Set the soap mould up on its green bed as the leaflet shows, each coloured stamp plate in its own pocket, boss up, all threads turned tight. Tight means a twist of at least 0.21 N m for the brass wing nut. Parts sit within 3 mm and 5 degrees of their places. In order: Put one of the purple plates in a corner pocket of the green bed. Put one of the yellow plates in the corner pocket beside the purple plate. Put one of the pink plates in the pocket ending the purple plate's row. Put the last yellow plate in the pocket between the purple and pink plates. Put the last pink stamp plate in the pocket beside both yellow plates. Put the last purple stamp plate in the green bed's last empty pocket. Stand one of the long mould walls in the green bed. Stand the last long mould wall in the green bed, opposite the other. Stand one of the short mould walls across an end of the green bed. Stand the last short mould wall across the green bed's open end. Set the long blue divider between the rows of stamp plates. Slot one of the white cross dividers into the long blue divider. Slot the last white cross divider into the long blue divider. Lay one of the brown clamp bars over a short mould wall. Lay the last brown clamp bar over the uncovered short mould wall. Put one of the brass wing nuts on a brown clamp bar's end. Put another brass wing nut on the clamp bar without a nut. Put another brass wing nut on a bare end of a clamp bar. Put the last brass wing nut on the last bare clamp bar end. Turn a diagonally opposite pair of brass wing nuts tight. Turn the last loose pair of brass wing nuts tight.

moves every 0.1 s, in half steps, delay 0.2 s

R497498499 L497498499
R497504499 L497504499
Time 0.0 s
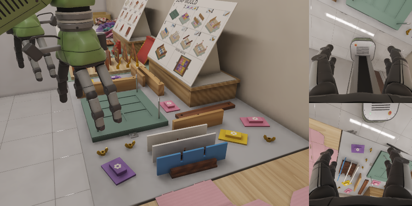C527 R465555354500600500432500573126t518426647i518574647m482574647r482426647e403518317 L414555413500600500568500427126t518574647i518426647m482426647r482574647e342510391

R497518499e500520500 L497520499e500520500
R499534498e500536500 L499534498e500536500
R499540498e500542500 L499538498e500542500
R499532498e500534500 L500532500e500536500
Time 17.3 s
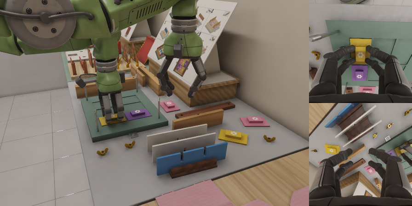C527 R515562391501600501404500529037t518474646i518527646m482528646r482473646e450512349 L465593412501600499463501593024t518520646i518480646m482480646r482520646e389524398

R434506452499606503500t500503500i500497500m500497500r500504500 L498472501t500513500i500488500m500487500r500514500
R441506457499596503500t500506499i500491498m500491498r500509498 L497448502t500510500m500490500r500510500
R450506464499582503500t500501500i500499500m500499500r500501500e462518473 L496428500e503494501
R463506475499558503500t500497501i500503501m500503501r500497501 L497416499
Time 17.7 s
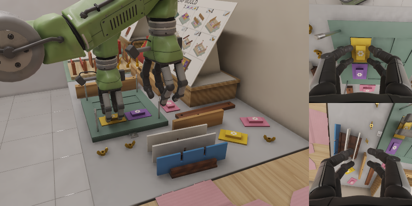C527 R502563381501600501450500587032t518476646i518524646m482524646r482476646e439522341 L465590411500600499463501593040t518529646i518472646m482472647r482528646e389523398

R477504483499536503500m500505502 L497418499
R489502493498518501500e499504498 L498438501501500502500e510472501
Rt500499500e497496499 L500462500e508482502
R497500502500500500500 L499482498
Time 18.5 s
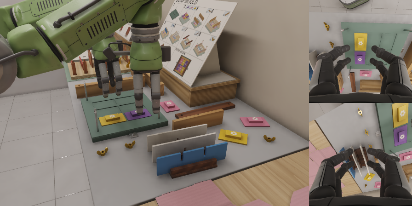C527 R494564375500600500495500600033t518475647i518524646m482525647r482476647e432525336 L465569411500600500463500593051t518534646i518467646m482467647r482533646e390520398

B506502492
B516506478
B527511463
B537514450
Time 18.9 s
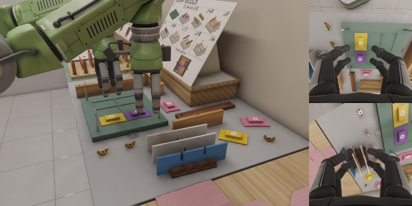C527 R495564374501600500496500600033t518475647i518525646m482525647r482476647e432525336 L466569411500600500463500593051t518534646i518467646m482467647r482533646e391519398

B544516441
B548517436
B548517436
B545515439
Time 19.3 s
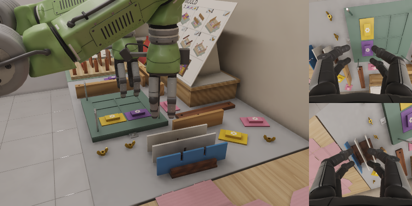C527 R506564368501600500510500600033t518475647i518525646m482525647r482476647e439525339 L482569409501600500477500597051t518534646i518467646m482467647r482533646e406519406

B539513447
B531511458
B520507473
L494496501 B509503488
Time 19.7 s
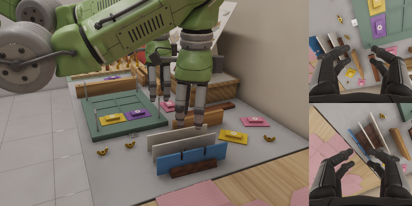C527 R518565360500600500526500597033t518475647i518525646m482525647r482476647e447525340 L501570403500600499492501600051t518534646i518467646m482467647r482533646e427520413

B506501498
B513500501
B525500500
B535500500
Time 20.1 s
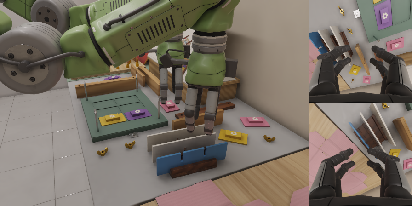C527 R523564355500600500532500595033t518475647i518525646m482525647r482476647e450526341 L509569399500600500499500600051t518534646i518467646m482467647r482533646e434520414

B543500500
B547500500
B548500500
B546500500
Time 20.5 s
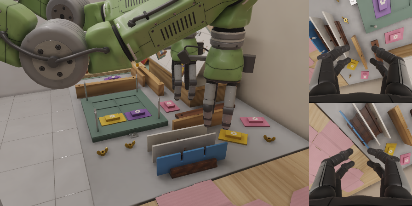C527 R535564359501600500532500595033t518475647i518525646m482525647r482476647e463525346 L521569404501600500499500600051t518534646i518467646m482467647r482533646e447519419

B542500500
B536500499
B527500500
B517500500
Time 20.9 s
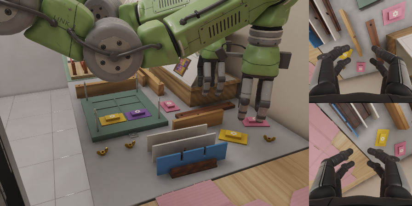C527 R554565367500600500532500595033t518475647i518525646m482525647r482476647e481525353 L540570411500600500499500600051t518534646i518467646m482467647r482533646e465520426

hold
hold
hold
hold
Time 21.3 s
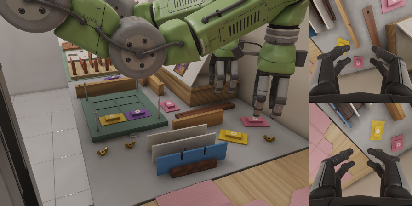C527 R562565370500600500532500595033t518475647i518525646m482525647r482476647e488525356 L548570414500600499499501600051t518534646i518467646m482467647r482533646e472520429

hold
hold
hold
hold
